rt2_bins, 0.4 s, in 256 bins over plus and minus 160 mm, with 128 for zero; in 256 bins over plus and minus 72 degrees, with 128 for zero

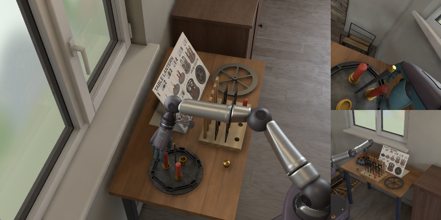R 679 -96 123, -2 0 -100, 30 95 -1, 43, tips 15 18 125, 24 76 125, 6 76 125, -10 41 65, -21 38 59. Base. Camera 315 852 1631, 22 -60 -77, -96 -28 -5

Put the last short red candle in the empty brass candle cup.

0 116 97 184 128 128 106 142 128 128 128 128 128 128 128 128 128 128 127 129 128 129 128 128 128 128
